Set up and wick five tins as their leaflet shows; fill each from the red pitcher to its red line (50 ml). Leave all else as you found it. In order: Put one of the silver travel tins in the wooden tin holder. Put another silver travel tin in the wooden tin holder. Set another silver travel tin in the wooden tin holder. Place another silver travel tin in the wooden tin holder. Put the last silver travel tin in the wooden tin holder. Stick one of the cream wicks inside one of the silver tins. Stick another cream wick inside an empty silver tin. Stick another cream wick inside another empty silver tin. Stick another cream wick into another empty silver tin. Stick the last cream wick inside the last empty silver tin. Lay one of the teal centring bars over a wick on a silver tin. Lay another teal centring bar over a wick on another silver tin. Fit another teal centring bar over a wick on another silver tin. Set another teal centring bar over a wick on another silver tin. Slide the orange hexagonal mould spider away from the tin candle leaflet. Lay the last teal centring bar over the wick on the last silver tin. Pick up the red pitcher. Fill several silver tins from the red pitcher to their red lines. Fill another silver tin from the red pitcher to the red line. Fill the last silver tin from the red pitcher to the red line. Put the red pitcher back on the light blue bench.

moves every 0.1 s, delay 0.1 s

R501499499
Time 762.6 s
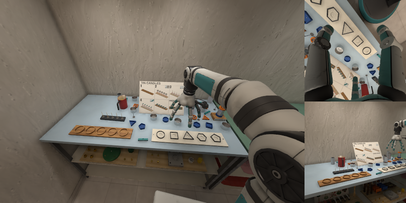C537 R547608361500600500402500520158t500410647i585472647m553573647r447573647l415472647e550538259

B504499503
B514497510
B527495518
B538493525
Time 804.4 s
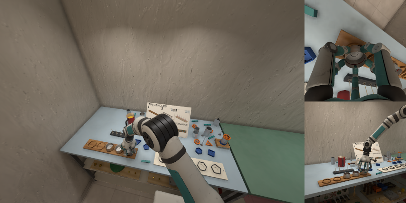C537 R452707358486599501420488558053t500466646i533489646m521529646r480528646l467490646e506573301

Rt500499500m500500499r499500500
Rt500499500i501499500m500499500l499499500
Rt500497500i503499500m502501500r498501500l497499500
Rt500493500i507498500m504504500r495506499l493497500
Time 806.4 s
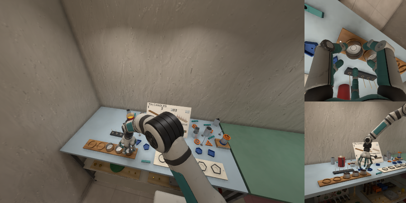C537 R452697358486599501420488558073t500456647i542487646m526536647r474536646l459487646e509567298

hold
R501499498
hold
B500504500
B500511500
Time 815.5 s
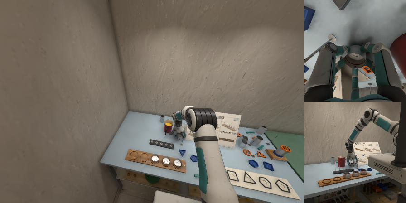C537 R566711396522598498530496595054t500466647i533489646m520528646r479529646l467489646e551581322

R500485499500502500500
R500472498500505500500
R500461498500509500500
R495454496500513500500
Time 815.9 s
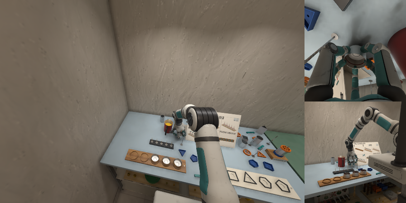C537 R565705396522598497533496594053t500466646i533490646m520528646r479529646l468490646e551578319

R488453491500514500500
R478461485500514500500
R468474479500514500500
R461488475499514500500
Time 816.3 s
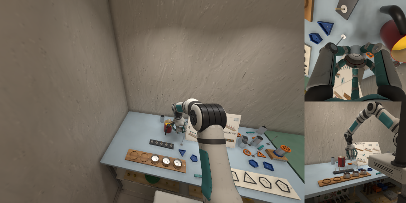C537 R560686392521598493552495586053t500466646i533490646m520528646r479529646l468490646e549567312

R458499474499514500500
R458506474500515500500
R458507473500515500500
R458507473500514501500
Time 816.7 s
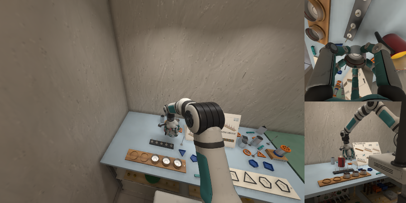C537 R541685381519597488569495572053t500466646i533490646m520528646r479529646l468490646e542563307

R458508473500514501500
R459508473500514501500
R458508473500514501500
R458508473500514500500
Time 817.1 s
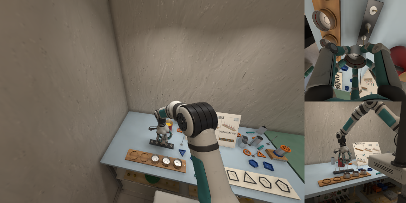C537 R522689370516597485583495555053t500466646i533490646m520528646r479529646l468490646e534562304

R458507473500514500500
R458508473499515501500
R459508473500515501500
R461510475500514501500
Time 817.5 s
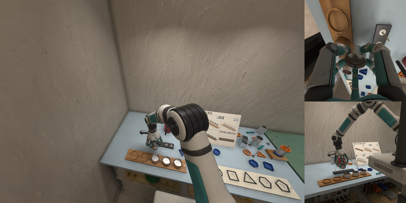C537 R503692359513597481593495536053t500466646i533490646m520528646r479529646l468490646e526562302

R463511476500513501500
R470514480500511501500
R480516486500509501500
R490515492500506501500
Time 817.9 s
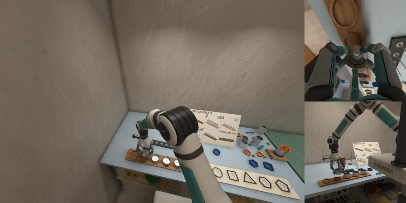C537 R487698349509597479598495517053t500466646i533490646m520528646r479529646l468490646e519564300

R497510497
R500505499i485503494r510489494l512505495
R501501499500500500500
hold
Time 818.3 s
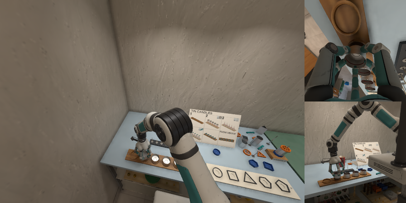C537 R484703347507598479599496512053t500466646i533490646m520528646r479529646l468490646e516566302

hold
R501499499
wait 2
R501503498502500501500
R501506498503500502500
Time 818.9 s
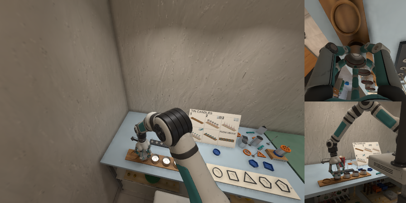C537 R484703347507598479599496512053t500466646i533489646m521528646r480529646l468490646e516567302

R501507498
R500508499
R500507499
R500504499501500500500
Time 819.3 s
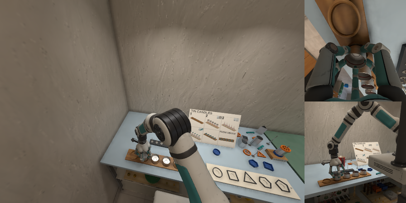C537 R484707347505598481599497511053t500466646i533489646m521527646r480529646l468490645e516567302

R501502499i486505494m489488494r508488495l512504496
hold
hold
Rt500506498i493502498m495494498r505494498l506502498
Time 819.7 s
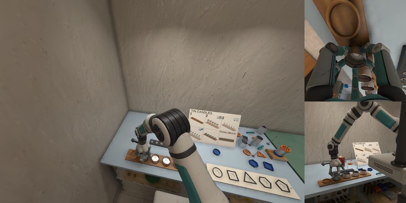C537 R484708347506598482599497511053t500466646i533490646m520528646r479528646l468490646e515568303

Rt500499500i500499500m501500500r501500500l500501500
Rr500501500l499500500
Ri501500500m501500500
Rt500499500i501500500m500501500r500501500
Rm501501500l499500500
R501499499t500495500i505498500m503504500r497504500l495499500
Rt500491500i510496500m505507500r495507500l490497500
Ri512496500m504506500l492497500
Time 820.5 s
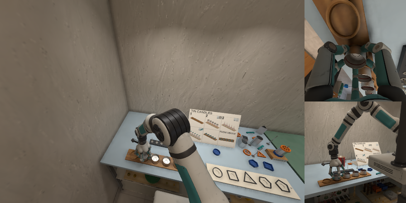C537 R484708347506598482599497511063t500461647i536489646m523531647r477532646l463489646e515568303

Rt500496500i511496501r497503501l496498501
Ri503499501r499500501
Ri498501500r500499500
hold
hold
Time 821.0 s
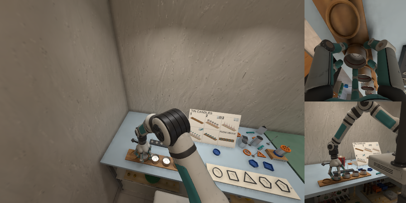C537 R484708347506598482599497511074t500455647i544486647m527536647r473536647l457486647e515568303

R501489499t500502500i498501500m499499500r501499500l502501500
R501477499t500503499i497501499m497497499r502497499l504501499
R503465501502501500500t500507498i492502498m494493498r505493498l509503498
R506458504503501500500t500499500i499500500m499500500r501500500l501500500
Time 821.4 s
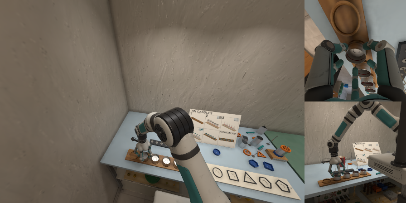C537 R484704347505598482599497511071t500457647i542486646m526535647r474535646l459487647e517565301

R513458513503501500500t500498501m501502501r499502501l498499501
R522464523503501499500
R529475532504501499500
R532485536504501499500l499500500
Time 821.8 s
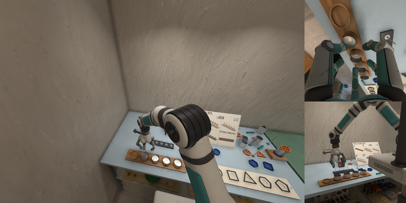C537 R491685355506599487599496509069t500457647i541487646m525535647r475534647l460487647e524557295

R534493537504500499500
R535496538504500499500
R535497538504501499500
R535497538504501499500
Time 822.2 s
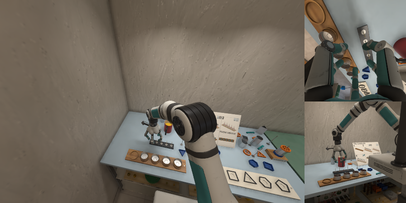C537 R506683372507600493599494508070t500457647i541487646m525535647r475534647l459487647e530558299

R535497538504501499500
R535497538504501499500
R535497538505501499500
R535497537505501499500
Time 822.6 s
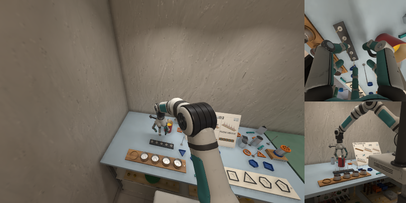C537 R519682387507600497600493506070t500457647i541487646m525535647r475534647l459487647e536563306

R534496537504501499500
R534497538504501499500
R535497538505501499500
R535497537504500499500
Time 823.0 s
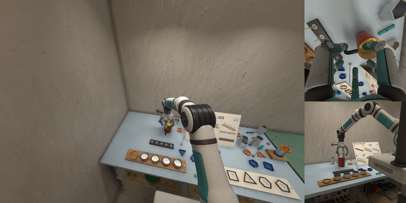C537 R536681407509600504600491504070t500457647i541487646m525535647r475534647l459487647e541570314

R535496537504500499500
R535497538505501499500
R534497538505501499500
R533499537504501499500
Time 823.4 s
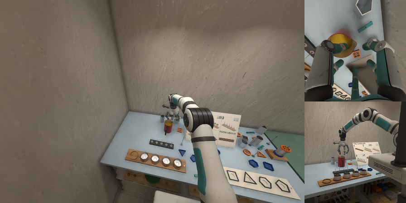C537 R552680424510599509599490503070t500457647i541487646m525535647r475534647l459487647e548580321

R532506534504501499500
R529513531504501499500
R523522525504501499500
R517532517504500499500
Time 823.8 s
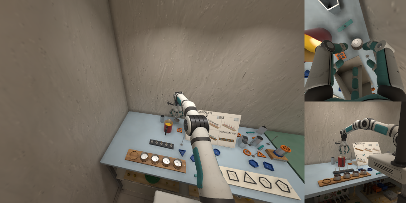C537 R565684439511598514599488501070t500457647i541487646m525535647r475534647l459487647e553599329

R509533509504500499500
R503528502503501499500
R501519499
R501512498501500500500
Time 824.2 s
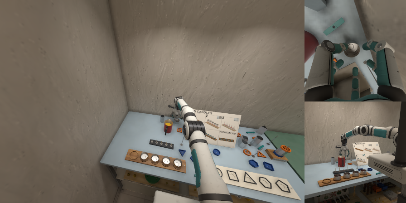C537 R568698443513598517599487499070t500457647i541487646m525535647r475534647l459487647e555612332

R501504499
R500500498501500500500
R500499498
hold
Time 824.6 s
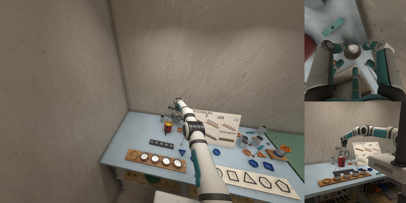C537 R568700443513597518599487499070t500457647i541487646m525535647r475534647l459487647e555613332

hold
R501503498
R501508498
R501514499
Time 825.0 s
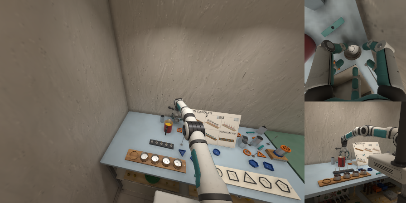C537 R568702443513597518599487499070t500457647i541487646m525535647r475534647l459487647e555614333

R501518499
R501518498
R501513498
R500508498
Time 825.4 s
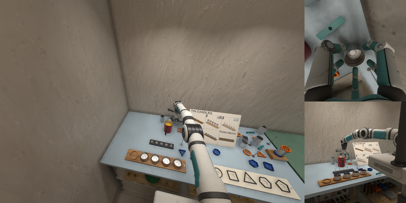C537 R568709443513597518599487499070t500457647i541487646m525535647r475534647l459487647e555619333

R500505498
hold
hold
hold
R501499498
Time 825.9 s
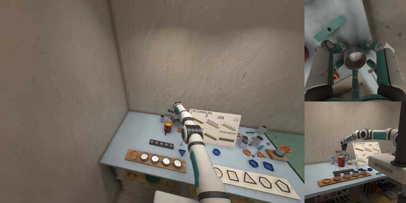C537 R568711443513597518599487499070t500457647i541487646m525535647r475534647l459487647e555622333

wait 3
R501499497t500504500i498501501m498496500r502497500l504501500
Rt500507500i494502501m496494500r504494500l507502500
Ri491503500m497495500r506492500l505502500
Rt500506500i495502500m497495500r503496500l505502500
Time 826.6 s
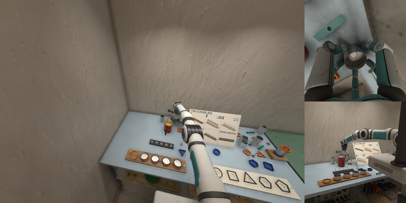C537 R568712443513597519599487499061t500462647i538488647m522531647r478531647l464488647e555621333

Rt500505500i494502500m497496500r503496500l505502500
Rt500503499i495502498m497496498r503497498l505502498
Rt500507497i490503496m493491496r506491496l511503496
Rt500510495i485505493m490486493r509487493l516505493
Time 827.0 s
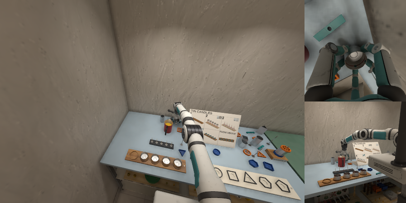C537 R568712443513597518599487499054t500465647i534489647m521529647r480528647l466489647e555621333

R501493498m491487494r509488494
R500483498501500500500
R499470498504499500500
R497459497506499499500
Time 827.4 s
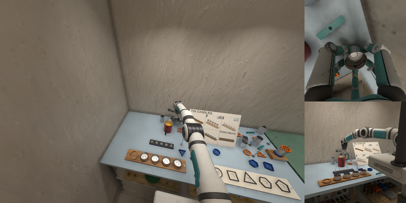C537 R568707443513597520599487499052t500466646i533489646m520528646r480527646l466489646e555618333

R492453495507495499500
R483453493505489499500
R474457491503485499500
R466463489501483499500
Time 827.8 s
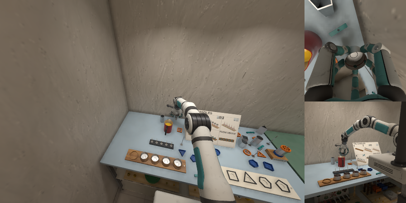C537 R564690442512595529599485507052t500466646i533489646m520528646r480527646l466489646e553594328

R462473483500483499500
R459483476499483499500
R459491469499483499500
R461496465500483499500
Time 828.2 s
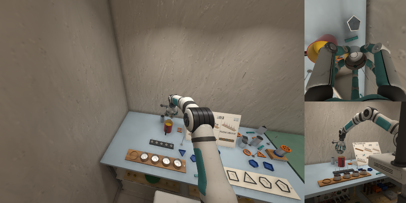C537 R545678433505595532592483535052t500466646i533489646m520528646r480527646l466489646e547579320

R463500463500483499500
R463502462499483500500
R464504462498483500500
R465505462498483499500
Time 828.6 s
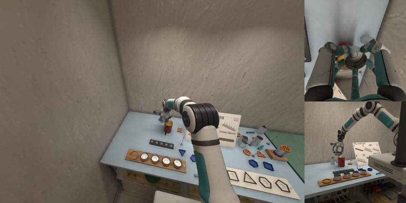C537 R528678418498595532580482557052t500466646i533489646m520528646r480527646l466489646e542567311

R466506461498483499500
R466507460498483499500
R466508460498483499500
R466508461498483499500
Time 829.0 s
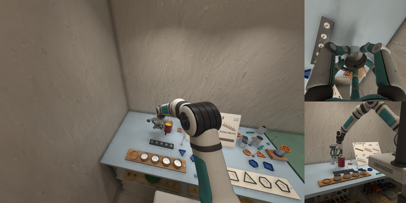C537 R514681403493595529564482574052t500466646i533489646m520528646r480527646l466489646e537561304

R467508461498484500500
R467508460498486500500
R467508460498491500500
R466508460498496500500
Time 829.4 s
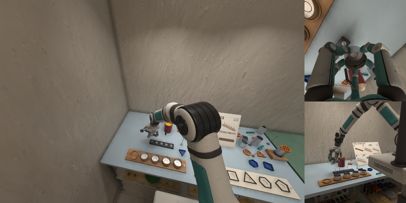C537 R498685386488596525544483588052t500466646i533489646m520528646r480527646l466489646e532557298

R466508460498499500500
R466507461
R466508461498500500500
R466509461
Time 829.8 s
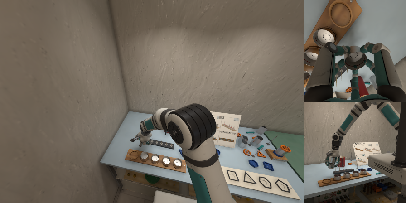C537 R483689369488597522541485590052t500466646i533489646m520528646r480527646l466489646e525555293

R467512463499500500500
R469516467499500500500
R475519476499500500500
R484520488499500500500i487506495m493487495l516504494
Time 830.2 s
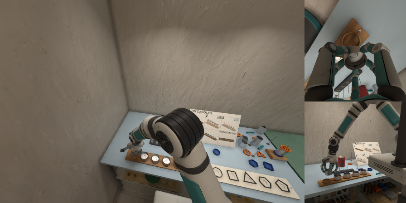C537 R467696352489597520541486590052t500466646i533489646m520528646r480527646l466489646e517556289

R492518496
R497512499
R500505500
R501501500
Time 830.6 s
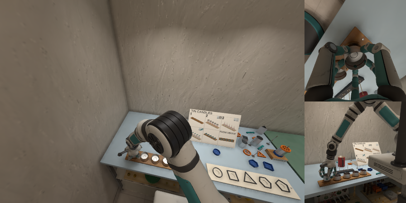C537 R463703350489597519541487590052t500466646i533489646m520528646r480527646l467489646e511561291

hold
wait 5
R500498500
hold
hold
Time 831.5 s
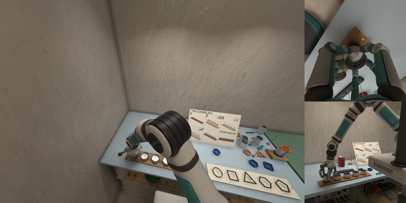C537 R463703351488597520541487590052t500466646i533489646m520528646r480527646l467489646e511561292

hold
R501503499499500500500
R501507499498500499500
R501508499
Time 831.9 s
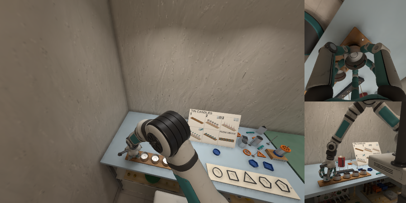C537 R463705351489598518541488590052t500466646i533489646m520528646r480527646l467489646e511562292

R501508498
R501507498
R501504499
R501502499
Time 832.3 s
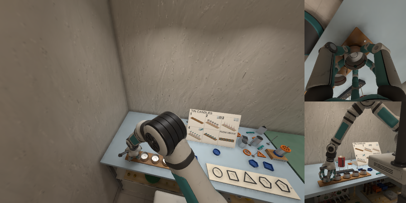C537 R463708351489598518541488590053t500466646i533489646m520528646r481527646l467489646e509564294

hold
hold
Rt500505499i493503498m496493498r504494498l508502498
Rt500499500i499500500m500499500r500499500l501500500
Ri501500500m500501500r500501500l499500500
